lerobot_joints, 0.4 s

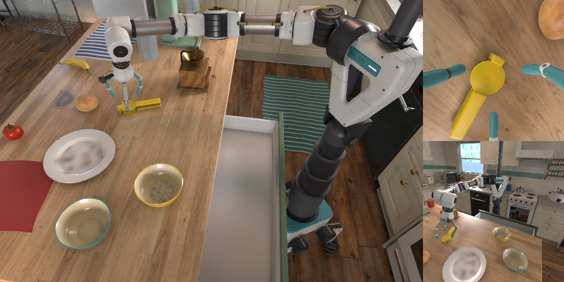R joints 80 42 -65 44 -123 90 -84, 713 -483 216, 9 -24 -97, -13 -96 23, 97, tips 0 -55 200, 47 28 200, -47 28 200. Torso joints 409. Base. Camera 719 463 971, -25 -60 -76, -93 37 1
{"j1.pos": 79.6, "j2.pos": 41.8, "j3.pos": -65.2, "j4.pos": 43.9, "j5.pos": -122.6, "j6.pos": 90.3, "j7.pos": -84.4, "grip.pos": 55, "thumb_x.pos": 0.0, "thumb_y.pos": -54.8, "thumb_z.pos": 199.8, "index_x.pos": 47.3, "index_y.pos": 27.6, "index_z.pos": 199.9, "middle_x.pos": -47.2, "middle_y.pos": 27.5, "middle_z.pos": 199.9, "t1.pos": 409.2, "forward.pos": 0.0, "left.pos": 0.0, "turn_left.pos": 0.0}

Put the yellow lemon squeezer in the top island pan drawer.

{"j1.pos": 76.8, "j2.pos": 41.5, "j3.pos": -65.5, "j4.pos": 43.5, "j5.pos": -122.6, "j6.pos": 86.9, "j7.pos": -83.6, "grip.pos": 48, "thumb_x.pos": 0.0, "thumb_y.pos": -47.8, "thumb_z.pos": 199.8, "index_x.pos": 41.5, "index_y.pos": 23.6, "index_z.pos": 199.9, "middle_x.pos": -41.3, "middle_y.pos": 23.5, "middle_z.pos": 199.9, "t1.pos": 409.2, "forward.pos": -0.2, "left.pos": -0.2, "turn_left.pos": 0.0}
